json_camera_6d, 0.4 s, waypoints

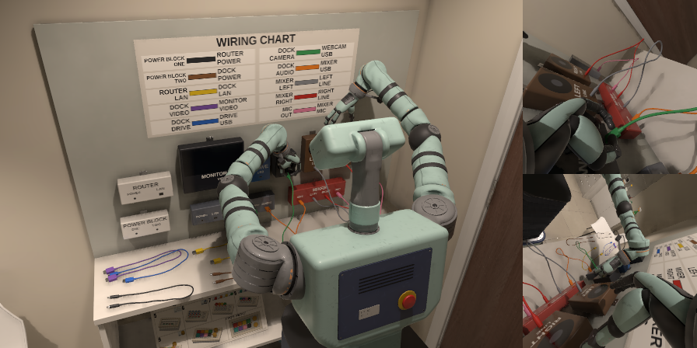R 284 -184 1383, -2 65 76, -91 30 -29, 81, tips 13 -10 103, 18 89 104, 3 90 105. L 99 7 1412, -18 80 57, -87 14 -47, 2, tips 12 -29 91, 19 -48 93, 6 -38 52. Base. Camera 921, 1 -88 -48
{"right": {"position": [0.284, -0.184, 1.383], "rotation": [0.414, 0.695, -0.588, -0.910, 0.300, -0.287], "gripper": 0.081, "thumb": [0.013, -0.010, 0.103], "index": [0.018, 0.089, 0.104], "middle": [0.003, 0.090, 0.105]}, "left": {"position": [0.099, 0.007, 1.412], "rotation": [0.464, 0.576, -0.673, -0.868, 0.144, -0.475], "gripper": 0.002, "thumb": [0.012, -0.029, 0.091], "index": [0.019, -0.048, 0.093], "middle": [0.006, -0.038, 0.052]}, "base": [0.000, 0.000, 0.000]}

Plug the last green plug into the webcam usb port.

{"right": {"position": [0.284, -0.183, 1.384], "rotation": [0.411, 0.698, -0.586, -0.911, 0.297, -0.285], "gripper": 0.081, "thumb": [0.013, -0.010, 0.103], "index": [0.018, 0.089, 0.104], "middle": [0.003, 0.090, 0.105]}, "left": {"position": [0.098, 0.005, 1.414], "rotation": [0.463, 0.576, -0.673, -0.868, 0.144, -0.475], "gripper": 0.000, "thumb": [0.014, -0.042, 0.084], "index": [0.018, -0.036, 0.085], "middle": [0.006, -0.038, 0.053]}, "base": [0.000, 0.000, 0.000]}
